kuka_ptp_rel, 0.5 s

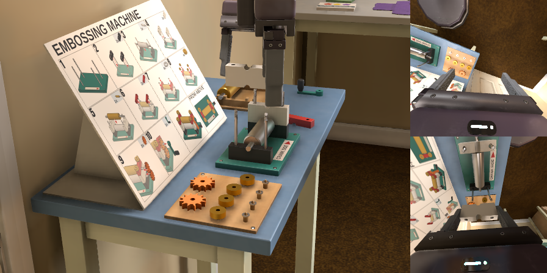R joints 105 3 -105 90 -54 9 108, 461 155 175, 10 35 -93, -96 29 0, 79. L joints -19 125 13 105 -71 29 120, 433 421 242, 0 0 -100, 0 100 0, 110. Torso joints 728. Base. Camera 470 1179 484, 6 -92 -39, -100 -6 -2

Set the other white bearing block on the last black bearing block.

R: PTP_REL {A1 -2.16, A2 -4.24, A3 -0.46, A4 -3.92, A5 0.52, A6 -1.46, A7 0.55}
R: GRIP(74.2)
L: PTP_REL {A1 0.04, A2 0.00, A3 0.01, A4 0.06, A5 -0.02, A6 -0.01, A7 0.04}
